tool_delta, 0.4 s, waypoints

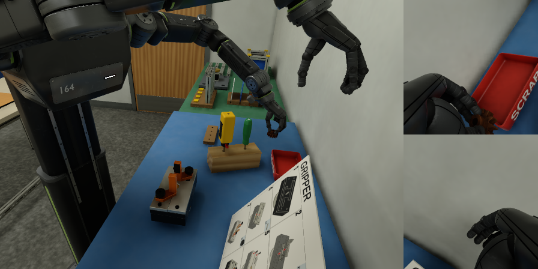R 221 130 404, 1 100 -2, 96 -1 -29, 58, tips 12 4 105, 18 74 106, 3 75 106, -11 75 102, -23 77 91. L 293 449 794, 0 100 0, -86 0 51, 11, tips 12 -27 104, 20 -51 105, 6 -51 104, -9 -35 48, -18 -34 43. Base. Camera 570, 1 51 86, 100 -3 0

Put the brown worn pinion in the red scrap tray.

R500500500500500500501t500500500i500500500m500500500r500500500l500499500 L549406540500500513489t502484494i498509497m500506498r500500500l500499499 B500500500
